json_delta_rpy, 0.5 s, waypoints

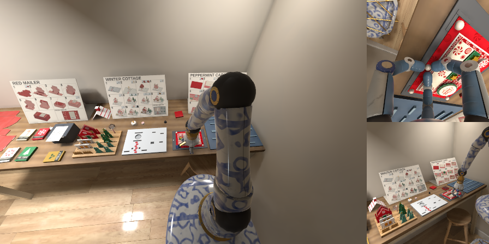R 427 65 10, 14 0 -99, 99 -1 14, 13, tips 0 -15 133, 13 7 133, -13 7 133. Base. Head -5 49. Camera 18 144 726, 65 -6 -76, -9 -100 0

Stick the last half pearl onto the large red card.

{"arm": {"position": {"x": 0.2, "y": 0.1, "z": 4.9}, "grip": 0.11, "thumb": {"thumb_x": 0.0, "thumb_y": -0.6, "thumb_z": 0.0}, "index": {"index_x": 0.8, "index_y": 0.3, "index_z": 0.0}, "middle": {"middle_x": -1.1, "middle_y": 0.5, "middle_z": 0.1}}}
